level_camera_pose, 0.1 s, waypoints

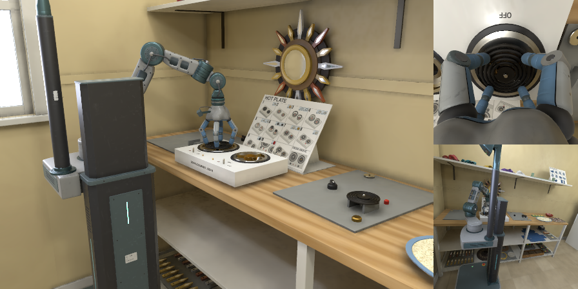R 2 411 1659, 0 100 0, 15 0 99, 90, tips 0 -54 157, 54 0 157, 0 55 157, -54 0 157. Base. Camera 505, 0 25 97, 100 2 0
R501603665500600500515500599090t500500500i500500500m500500500r500500500 B500500500

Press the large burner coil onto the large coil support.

R501602665500600500515500599090t500500501i500500501r500500501
